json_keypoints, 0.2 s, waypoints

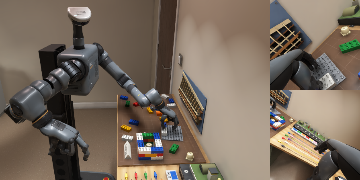R 213 -686 321, 0 0 -100, 100 0 0, 96, tips 17 -13 122, 29 106 123, 6 107 125, -13 40 67. L 596 -83 66, 0 -1 -100, -100 5 0, 42, tips 16 -17 124, 26 -76 125, 6 -76 125, -13 -40 66. Base. Camera 477 -1283 825, -7 91 -40, 100 8 2
{"right": {"points": [212.6, -685.8, 441.2, 154.5, -685.8, 321.3, 270.5, -685.8, 321.2], "thumb": [16.8, -13.0, 121.8], "index": [29.1, 106.0, 123.5], "middle": [5.6, 107.0, 124.6], "ring": [-13.1, 40.1, 67.1]}, "left": {"points": [595.5, -81.2, 186.0, 564.8, -81.0, 65.9, 627.0, -84.1, 66.2], "thumb": [16.5, -17.5, 124.0], "index": [26.2, -76.2, 124.7], "middle": [5.6, -76.2, 124.9], "ring": [-13.1, -40.5, 66.1]}, "base": [0.0, 0.0, 0.000]}

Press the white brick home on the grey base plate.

{"right": {"points": [212.2, -685.6, 441.3, 154.1, -685.6, 321.3, 270.1, -685.6, 321.3], "thumb": [16.8, -12.7, 121.9], "ring": [-13.0, 40.1, 67.0]}, "left": {"points": [602.3, -80.6, 177.9, 571.9, -80.5, 57.6, 634.2, -83.6, 58.1], "thumb": [16.6, -17.3, 124.0], "index": [25.7, -76.3, 124.7], "middle": [5.6, -76.3, 124.9], "ring": [-13.2, -40.6, 66.6]}, "base": [0.1, 0.0, 0.000]}
